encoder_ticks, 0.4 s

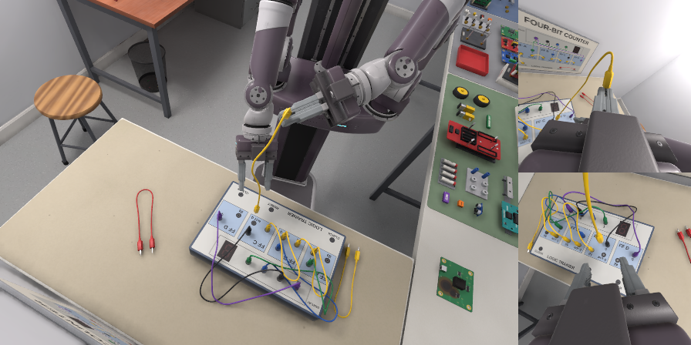R joints -1 -11 46 110 86 9 -100, 457 -149 177, 56 17 -81, 29 -96 0, 55. L joints -25 -12 30 102 112 31 -98, 456 -117 427, 55 -79 -26, -68 -61 41, 3. Torso joints 722. Base. Camera 844 -139 806, -56 -1 -83, -20 97 12
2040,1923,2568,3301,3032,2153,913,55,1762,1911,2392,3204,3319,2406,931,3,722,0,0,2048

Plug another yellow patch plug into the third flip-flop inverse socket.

2010,2065,2464,3256,2992,2136,978,34,1762,1911,2392,3204,3319,2407,931,0,722,0,0,2048
